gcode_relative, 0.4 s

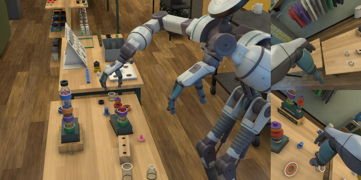R 606 -453 164, -1 0 -100, 98 -20 -1, 70, tips 21 13 154, 34 103 155, 9 103 155. L 662 458 503, 1 0 -100, -100 0 -1, 119, tips 22 14 152, 30 -130 154, 6 -130 154. Base. Camera 1311 1374 1123, -38 -81 -45, -90 43 -1

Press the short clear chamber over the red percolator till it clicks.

T1 G91 G1 X-18.3 Y-75.6 Z-47.2 A0.1 B0.0 C-5.6 S69.9
